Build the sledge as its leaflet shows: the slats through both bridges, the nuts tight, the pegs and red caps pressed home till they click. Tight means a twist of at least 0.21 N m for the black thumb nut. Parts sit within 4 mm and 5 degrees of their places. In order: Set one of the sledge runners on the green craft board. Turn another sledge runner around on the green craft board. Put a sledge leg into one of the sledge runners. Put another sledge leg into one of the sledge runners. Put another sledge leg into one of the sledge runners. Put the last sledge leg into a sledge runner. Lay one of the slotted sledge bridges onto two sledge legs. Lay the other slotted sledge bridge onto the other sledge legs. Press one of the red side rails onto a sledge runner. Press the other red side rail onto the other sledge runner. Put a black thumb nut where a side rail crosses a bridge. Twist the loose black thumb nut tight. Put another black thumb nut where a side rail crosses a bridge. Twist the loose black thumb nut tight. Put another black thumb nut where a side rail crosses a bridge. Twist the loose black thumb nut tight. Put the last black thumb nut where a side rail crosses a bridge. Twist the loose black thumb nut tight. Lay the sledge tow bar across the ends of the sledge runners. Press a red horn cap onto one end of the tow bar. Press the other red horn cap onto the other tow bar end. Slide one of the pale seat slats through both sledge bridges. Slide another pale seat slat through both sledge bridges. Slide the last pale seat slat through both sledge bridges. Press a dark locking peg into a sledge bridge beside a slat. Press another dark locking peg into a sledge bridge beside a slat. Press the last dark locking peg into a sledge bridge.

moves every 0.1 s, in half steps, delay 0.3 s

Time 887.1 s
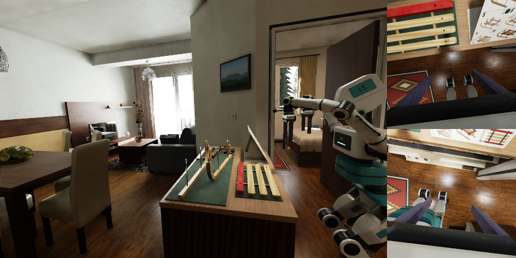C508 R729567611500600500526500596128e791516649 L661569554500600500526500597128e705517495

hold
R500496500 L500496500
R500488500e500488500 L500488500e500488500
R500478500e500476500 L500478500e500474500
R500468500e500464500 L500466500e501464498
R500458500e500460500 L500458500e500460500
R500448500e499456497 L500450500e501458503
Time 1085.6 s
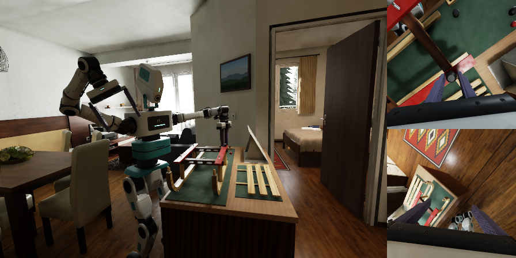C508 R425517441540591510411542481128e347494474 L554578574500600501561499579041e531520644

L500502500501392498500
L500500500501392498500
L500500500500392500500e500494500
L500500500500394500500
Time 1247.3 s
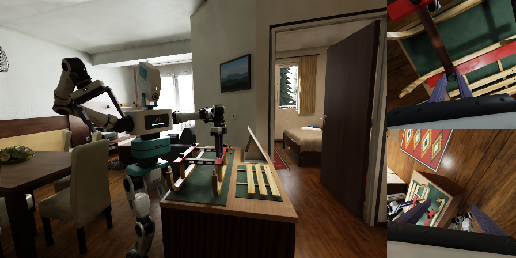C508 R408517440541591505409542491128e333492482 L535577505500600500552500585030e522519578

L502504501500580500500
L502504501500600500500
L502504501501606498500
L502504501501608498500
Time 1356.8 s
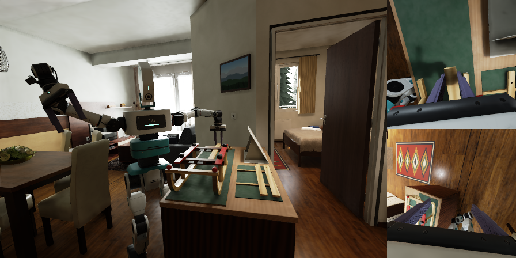C508 R364516447541591493411542519128e304492509 L549589616500600501596500473035e503519675

L481500441
L480498437
L480498437e546512468
L483500448
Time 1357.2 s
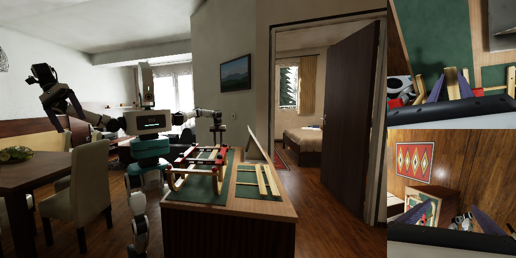C508 R364516447541591493411542519128e304492509 L547589608500600501596500473035e507519673

L488500465
L493500483
hold
hold
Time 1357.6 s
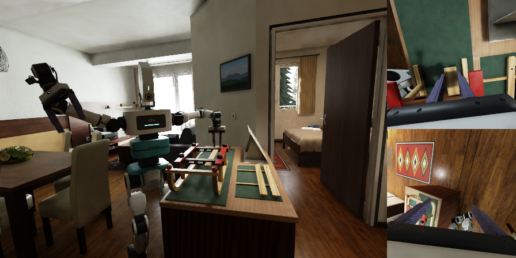C508 R364517447541591493411541519128e304492509 L544589596501600501596500474035e517521667

hold
L497498497
L496498494
L496498494
L496500494
L496500492
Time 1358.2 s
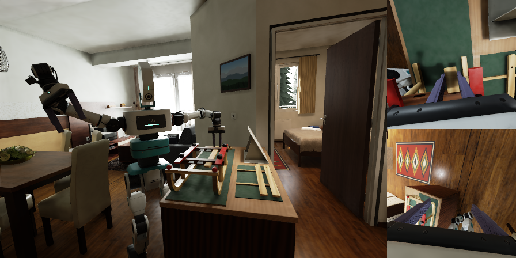C508 R364516447541591493411542519128e304492509 L543589594501600501596500473035e518521665

L494500492
L496498494
L500500500500500500500
L498498499
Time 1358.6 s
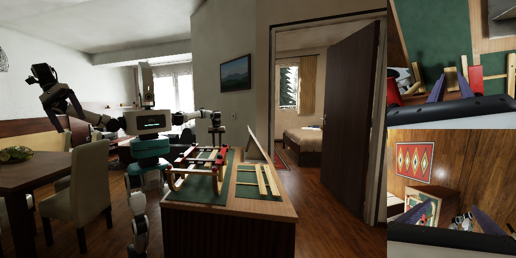C508 R364516447541591493411542519128e304492509 L543589593500600501596500474035e519521664

hold
hold
hold
hold
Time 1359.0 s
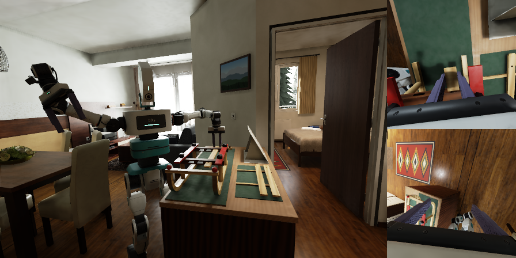C508 R364516447541591493411542519128e304492509 L543589593501600501596500474035e519521664

L500500500
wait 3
L498500499500500500510
L500500500500500500509
hold
hold
L500500500
hold
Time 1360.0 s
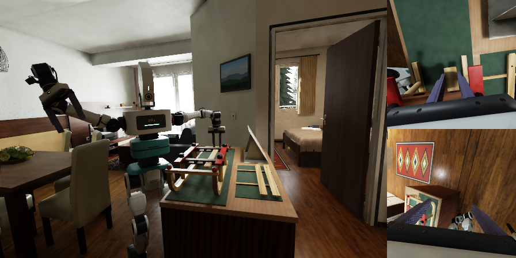C508 R364516447541591493411542519128e304492509 L543589593501600501596500474037e519521664

hold
L498472499
L498444499499500502500
L503438497499496502500
L509446490500488500500
L514460481499478502500
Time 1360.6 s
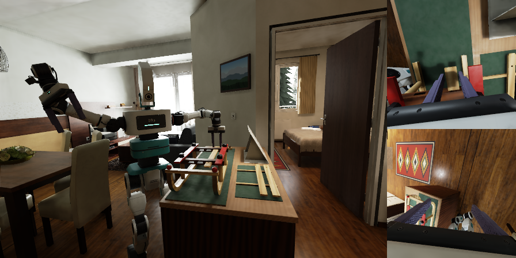C508 R364517447541591493411542519128e304492509 L543587593501600501596500474044e519521664

L518474476501470503503
L521482473501464503500
L524484472501462503500
L524486472499464502500
